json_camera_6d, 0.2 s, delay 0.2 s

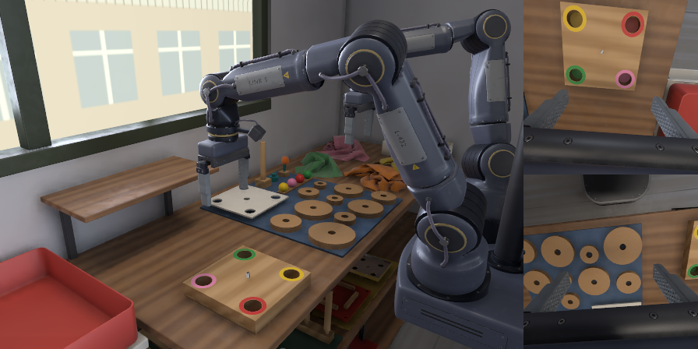R 269 -108 1095, 1 94 34, -61 27 -74, 110. L -80 37 880, 1 94 34, -61 27 -74, 110. Base. Camera 591, 0 -94 -34
{"right": {"position": [0.269, -0.108, 1.095], "rotation": [0.790, 0.199, -0.579, -0.613, 0.270, -0.743], "gripper": 0.110}, "left": {"position": [-0.080, 0.037, 0.880], "rotation": [0.791, 0.199, -0.579, -0.612, 0.270, -0.743], "gripper": 0.110}, "base": [0.000, 0.000, 0.000]}

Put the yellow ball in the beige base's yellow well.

{"right": {"position": [0.269, -0.108, 1.096], "rotation": [0.790, 0.201, -0.579, -0.613, 0.268, -0.744], "gripper": 0.110}, "left": {"position": [-0.079, 0.037, 0.881], "rotation": [0.790, 0.201, -0.579, -0.613, 0.268, -0.744], "gripper": 0.110}, "base": [0.029, 0.028, 0.016]}
